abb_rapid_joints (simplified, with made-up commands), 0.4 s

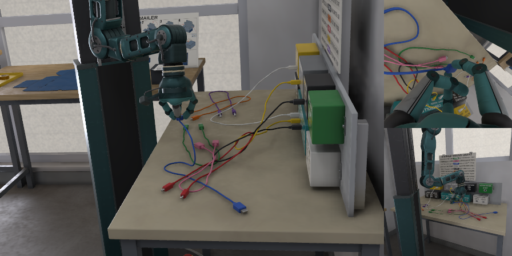R joints -30 -15 118 -9 -96 -130, 216 122 120, -45 18 -88, -81 32 48, 27, tips 0 30 107, 15 9 152, -15 9 151. Torso joints 834. Base. Camera 1504 -251 554, -90 28 -33, 32 94 -7
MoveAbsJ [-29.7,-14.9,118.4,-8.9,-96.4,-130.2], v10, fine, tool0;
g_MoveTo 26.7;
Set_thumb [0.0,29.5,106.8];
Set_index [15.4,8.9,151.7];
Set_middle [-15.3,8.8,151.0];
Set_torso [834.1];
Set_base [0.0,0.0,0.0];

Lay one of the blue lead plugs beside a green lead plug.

MoveAbsJ [-56.5,-24.6,113.8,-9.9,-84.7,-113.2], v300, fine, tool0;
g_MoveTo 11.7;
Set_thumb [0.0,29.4,106.8];
Set_index [-2.6,-1.6,141.1];
Set_middle [2.2,-1.9,140.4];
